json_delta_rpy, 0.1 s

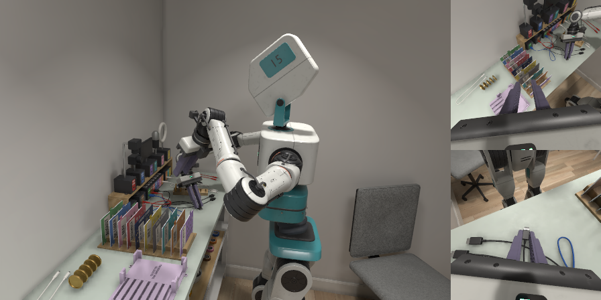R 436 -223 17, -45 35 -82, 61 79 0, 18. L 408 212 370, 47 -33 -82, -57 -82 0, 30. Base. Camera 128 1218 767, 12 -95 -29, -99 -14 5

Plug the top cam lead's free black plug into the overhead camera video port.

{"right": {"position": {"x": 0.4, "y": 0.3, "z": 4.0}, "grip": 0.00}}
